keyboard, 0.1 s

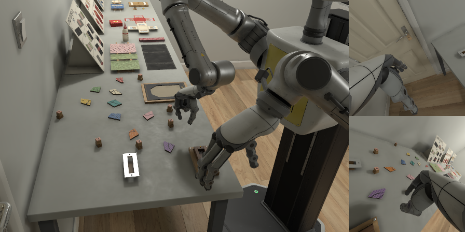R 61 615 942, 0 100 -1, -76 1 65, 14, tips 15 29 134, 16 72 135, 7 47 80, -11 43 71. L 128 440 493, 0 100 0, 91 0 42, 104, tips 9 10 133, 25 -112 135, 6 -113 135, -11 -113 131. Base. Camera 705, 2 54 84, 100 -4 0

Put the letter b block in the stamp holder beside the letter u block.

R> a8 w18 e6
